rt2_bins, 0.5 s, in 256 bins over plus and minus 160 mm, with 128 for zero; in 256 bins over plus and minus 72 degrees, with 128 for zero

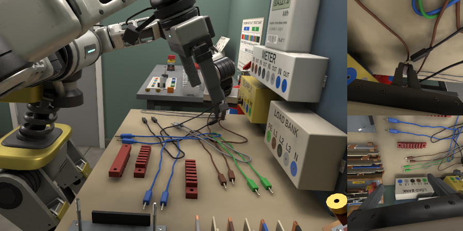R 386 -294 231, 42 7 -91, -18 98 0, 110. L 523 125 35, 15 48 -87, -95 30 0, 12. Base. Camera 306 -764 334, 5 95 -32, 100 -4 4

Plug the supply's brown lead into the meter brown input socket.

0 128 128 128 128 128 128 0 129 119 177 128 129 69 255 128 128 128
